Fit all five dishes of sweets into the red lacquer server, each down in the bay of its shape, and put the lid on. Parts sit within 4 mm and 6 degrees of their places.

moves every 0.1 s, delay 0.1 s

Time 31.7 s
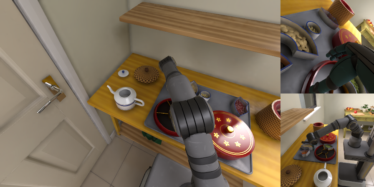C552 R556638367503600509594500466074t513496604i517582605m503583605e531576292

R500502562505480499500
R501502545504485500500
R501502526503491500500
hold
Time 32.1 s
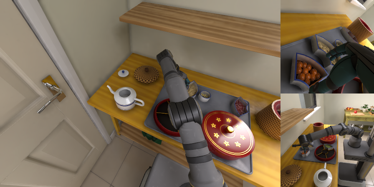C552 R556639383502599513599500484074t513496604i517582605m503583605e535590300

hold
hold
hold
hold
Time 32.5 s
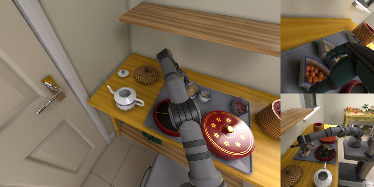C552 R556639384502599514599500485074t513496604i517582605m503583605e535591301

R500502500500499500500
R499505500500498500500
R498512500
R499518500500498500500
R500519500
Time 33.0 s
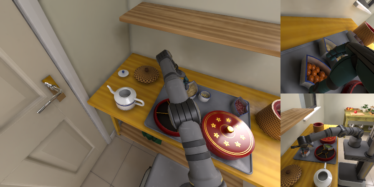C552 R555642385502599514599500487074t513496604i517582605m503583605e535591301

R501515499
R501509499
hold
hold
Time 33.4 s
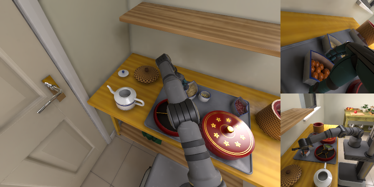C552 R555646384502599514599500488074t513496604i517582605m503583605e534591300

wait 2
R501500500t500507500i500495500m500494500
Rt500513500i500489500m500489500
Rt500513500i500489500m500488500
Rt500511500i500489500m500488500
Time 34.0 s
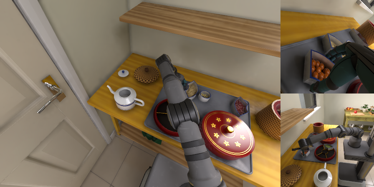C552 R555646385502599514599500488056t513505604i517574605m503574605e534592301

Rt500507500i500497500m500499500
Rt501522498i500489499m501496499
R500495497500496500500t502536493i500481498m501491498
R498488494500491500500t503539491i500477497m501488498
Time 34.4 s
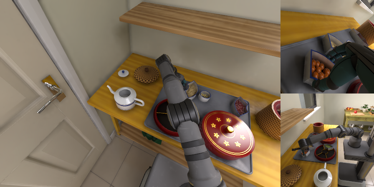C552 R555646384502599514599500488054t513507604i518573605m504574605e534591300

R495477489501481500500t503538490i499474496m500486498
R492470484501471500500
R490472479500463500500
R488479475500457500500
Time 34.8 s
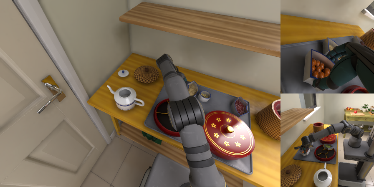C552 R553638380498599514598500518053t513508605i517573605m503573605e532576291

R487489473500454500500
R486495472500452500500
R486498472500452500500
R485499472500452500500
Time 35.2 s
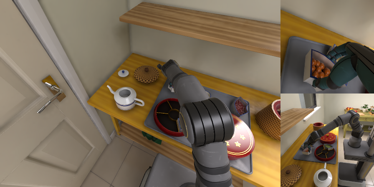C552 R549636373492599512582500558053t513508605i517573605m503573605e535560278

R486499473500452500500
R486500473500452501500t503536490i500475496
R487500474500452500500
R487499474500452500500
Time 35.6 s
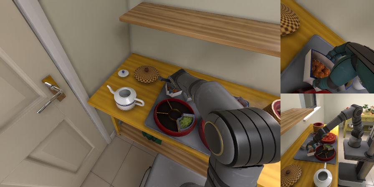C552 R544636365487599506544501590053t513508605i518573605m503573605e544553268

R487498475500453500500
R487498475500453500500
R487497476501452500500t503535491i499476496
R486497476501452501500
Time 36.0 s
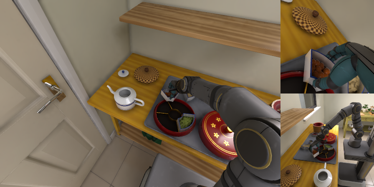C552 R540637357487599498496501600053t513508605i518573605m503573605e555552263

R485496476501451502500
R484496476501452502500
R485497477501453502500
R486498478500457502500t503534492i500477497m501487498
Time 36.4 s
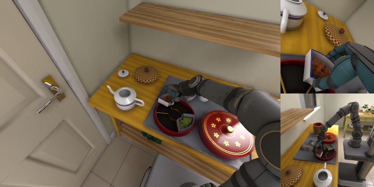C552 R536636349490599493449501586053t513508605i517573605m503573605e563553263

R489499482500465502500
R492500487499474502500
hold
R499500496500492501500
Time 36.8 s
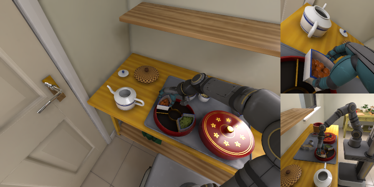C552 R533637344491599490424500565053t513508605i518573605m504573605e568555265

hold
hold
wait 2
R501501499
R501504499500500499500
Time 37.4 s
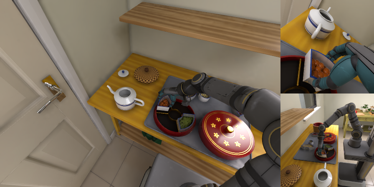C552 R533637344491599490423499563053t513508605i518573605m504573605e569555265

R501506498
R501508499
R501509500
R500509500
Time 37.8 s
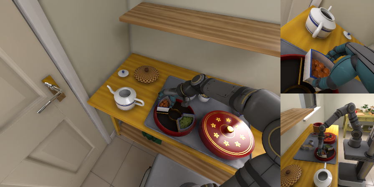C552 R533639344492599490423500563053t513508605i518573605m504573605e569556266

R500510500
R500511500
R501511500
R501509500
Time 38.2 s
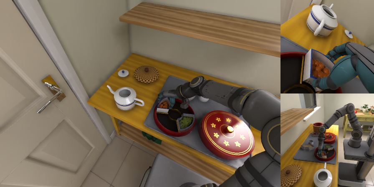C552 R533642344492599490423500563053t513508605i518573605m504573605e570557267

R501506500
hold
hold
hold
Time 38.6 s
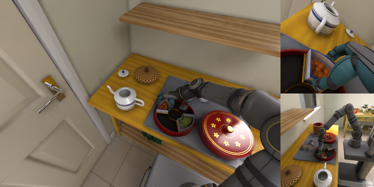C552 R533644344492599490423500563053t513508605i518573605m504573605e571557268

Rt502527495i499482498m500490498
R501498500t501509500i500494500m500497500
R501494499t500499500i500501500m500501500
R501489500t500499500i500501500
R503484500500501500500t500499500i500502500m500502500
R507482502501503500500t500499500i500502500m500503500
